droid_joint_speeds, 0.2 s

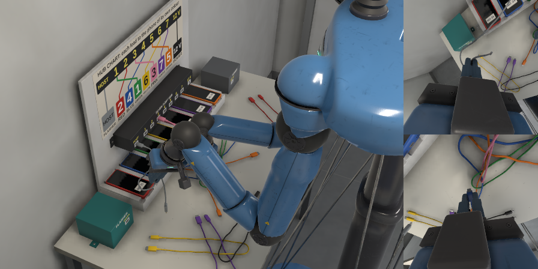R joints -27 7 96 0 -103 51, 435 -39 856, 0 -1 -100, -41 -91 1, 11. L joints -2 1 137 0 -111 -43, 468 202 1054, 47 -1 -88, -63 -71 -32, 3. Torso joints 737. Base. Camera -89 1055 2106, 33 -68 -66, -90 -44 1

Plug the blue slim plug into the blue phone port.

[-0.06, 0.51, -0.71, 0.00, 0.20, -1.07, 1.00, -0.01, 0.00, -0.01, 0.00, 0.00, 0.00, 0.95, 0.000, 0.000, 0.000, 0.00]
